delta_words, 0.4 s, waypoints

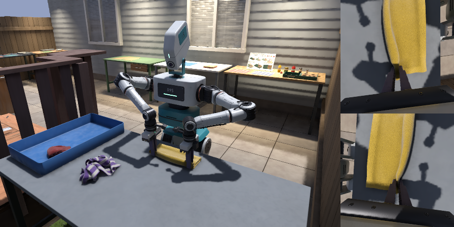R -101 719 1183, 6 99 9, -52 11 -85, 10. L 104 719 1056, 5 100 8, 52 -10 85, 14. Base. Camera 739, 0 37 93, 100 1 0

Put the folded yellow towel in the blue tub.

R right 8 up 53 away 18 tipnear 7 tipleft 2 close 4 L right 11 up 53 away 17 tipnear 6 tipleft 4 close 6 B500500500
